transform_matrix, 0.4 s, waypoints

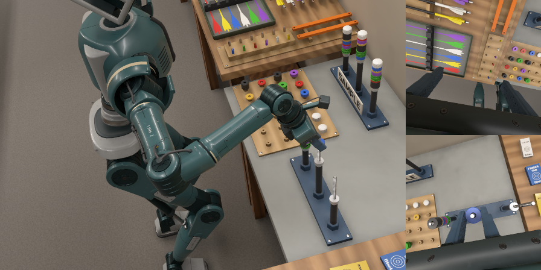R 462 -458 1024, 48 0 -87, 0 -100 0, 28. L 507 303 1176, 0 0 -100, 0 -100 0, 110. Base. Camera 139 -1327 2049, 3 70 -72, 97 -20 -16
right matrix: 0.875 0.003 0.484 0.462 0.002 -1.000 0.003 -0.458 0.484 -0.002 -0.875 1.024; gripper: 0.028
left matrix: 1.000 0.001 0.001 0.507 0.001 -1.000 0.000 0.303 0.001 0.000 -1.000 1.176; gripper: 0.110
base: 0.000 0.000 0.000

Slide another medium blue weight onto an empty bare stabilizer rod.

right matrix: 0.874 0.004 0.486 0.462 0.002 -1.000 0.004 -0.458 0.486 -0.002 -0.874 0.967; gripper: 0.016
left matrix: 1.000 0.001 0.001 0.508 0.001 -1.000 0.000 0.303 0.001 0.000 -1.000 1.176
